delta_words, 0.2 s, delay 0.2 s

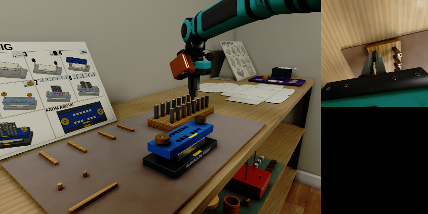R 123 183 811, 0 100 0, 77 0 -64, 9. Camera 258, 0 28 96, 100 1 0

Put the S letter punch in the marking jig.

R left 1 up 72 near 3 close 9
